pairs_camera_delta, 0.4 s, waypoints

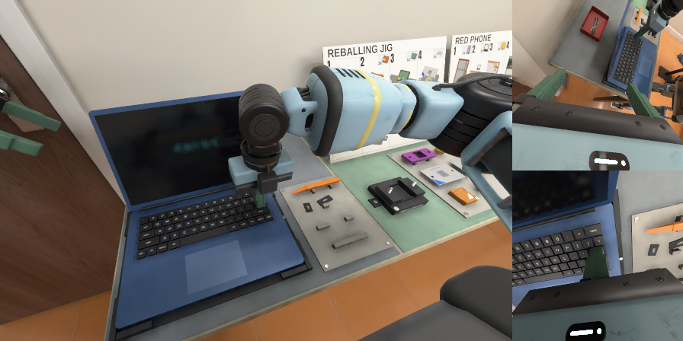R 9 67 445, 0 72 70, 95 -22 23, 0. L -375 -63 355, 67 36 65, 48 46 -75, 110. Base. Head -19 44. Camera 387, 0 -72 -69

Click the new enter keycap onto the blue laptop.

R: position x=+0 y=+8 z=+8 rotation rx=-0.1 ry=+0.0 rz=+0.0 | L: position x=+0 y=+0 z=+0 rotation rx=+0.1 ry=-0.1 rz=+0.4 | base forward=-1 left=+0 turn_left=+0.0
